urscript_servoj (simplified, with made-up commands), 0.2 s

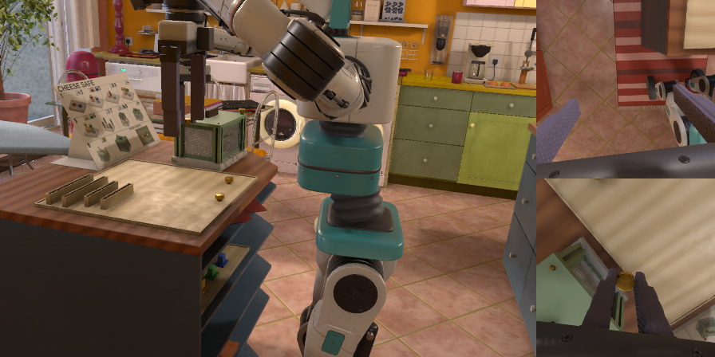R joints 94 44 -83 88 -88 99 -82, 511 -250 1034, 0 0 -100, 81 59 0, 24. L joints 154 77 -119 117 -62 114 -138, 310 370 1170, 0 0 -100, 0 -100 0, 128. Torso joints 402. Base. Camera 38 1182 1356, 14 -94 -32, -98 -16 5
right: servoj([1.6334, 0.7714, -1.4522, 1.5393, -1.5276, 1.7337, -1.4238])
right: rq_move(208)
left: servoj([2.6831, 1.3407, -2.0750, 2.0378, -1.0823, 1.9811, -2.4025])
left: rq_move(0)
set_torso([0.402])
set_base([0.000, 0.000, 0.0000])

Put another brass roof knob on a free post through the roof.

right: servoj([1.6462, 0.7768, -1.4472, 1.4789, -1.5397, 1.7490, -1.6481])
right: rq_move(226)
set_base([0.000, 0.000, 0.0001])
